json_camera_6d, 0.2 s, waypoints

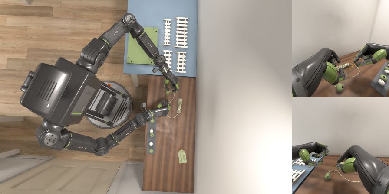R 138 29 1143, 39 -58 71, 92 18 -36, 0, tips 16 39 125, 17 55 126, 6 44 67, -10 41 60, -22 40 55. L 167 -37 1156, -2 83 56, -87 -29 40, 9, tips 18 -30 107, 18 -64 108, 6 -43 74, -10 -40 66, -22 -39 60. Base. Camera 1263, 0 -11 -99
{"right": {"position": [0.138, 0.029, 1.143], "rotation": [-0.084, -0.792, -0.605, 0.917, 0.177, -0.358], "gripper": 0.000, "thumb": [0.016, 0.039, 0.125], "index": [0.017, 0.055, 0.126], "middle": [0.006, 0.044, 0.067], "ring": [-0.010, 0.041, 0.060], "little": [-0.022, 0.040, 0.055]}, "left": {"position": [0.167, -0.037, 1.156], "rotation": [-0.492, 0.483, -0.724, -0.870, -0.292, 0.397], "gripper": 0.009, "thumb": [0.018, -0.030, 0.107], "index": [0.018, -0.064, 0.108], "middle": [0.006, -0.043, 0.074], "ring": [-0.010, -0.040, 0.066], "little": [-0.022, -0.039, 0.060]}, "base": [0.000, 0.000, 0.000]}

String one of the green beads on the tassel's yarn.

{"right": {"position": [0.138, 0.029, 1.143], "rotation": [-0.083, -0.792, -0.605, 0.917, 0.177, -0.358], "gripper": 0.000, "thumb": [0.017, 0.045, 0.123], "index": [0.017, 0.049, 0.124], "middle": [0.006, 0.044, 0.068], "ring": [-0.010, 0.041, 0.060], "little": [-0.021, 0.040, 0.055]}, "left": {"position": [0.167, -0.037, 1.156], "rotation": [-0.493, 0.483, -0.724, -0.870, -0.292, 0.397], "gripper": 0.009, "thumb": [0.018, -0.030, 0.107], "index": [0.018, -0.064, 0.108], "middle": [0.006, -0.044, 0.074], "ring": [-0.010, -0.040, 0.066], "little": [-0.021, -0.039, 0.059]}, "base": [0.000, 0.000, 0.000]}
